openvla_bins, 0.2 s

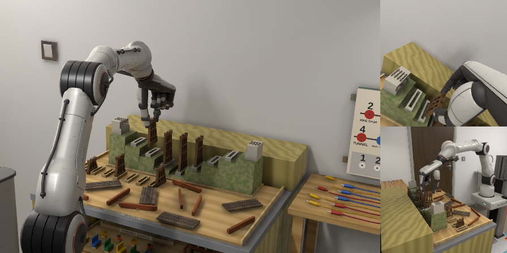R -133 -25 1842, 0 93 37, 43 -33 84, 23, tips 21 35 176, 22 95 178, 9 64 89, -15 61 79, -32 60 72. Base. Camera 1597, 3 -95 -30

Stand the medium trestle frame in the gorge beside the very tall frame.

128 134 130 128 128 128 15 128 128 128 128 128 128 128 128 128 128 128 128 128 128 128 128 128 128
